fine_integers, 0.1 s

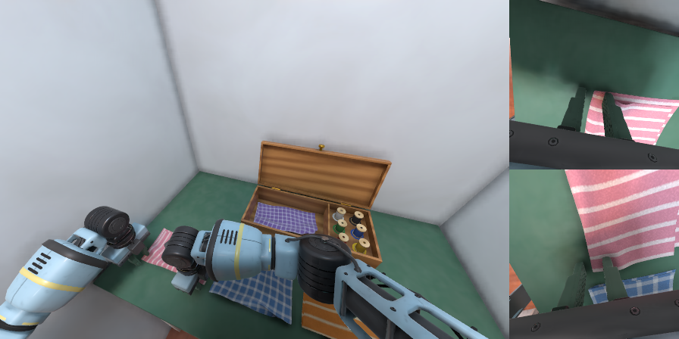R 354 165 16, 0 0 -100, 95 -32 1, 24. L 423 386 16, 1 -1 -100, 94 -33 1, 24. Base. Head 0 38. Camera 151 0 609, 79 0 -62, 0 -100 0
35385,16525,1627,25464,18286,17,2400,42330,38621,1553,25493,18146,58,2400,0,0,0,-18,6631

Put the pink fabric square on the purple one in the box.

35685,16424,2327,25472,18279,15,2400,42630,38521,2353,25489,18147,56,2400,3,2,5,-38,6629
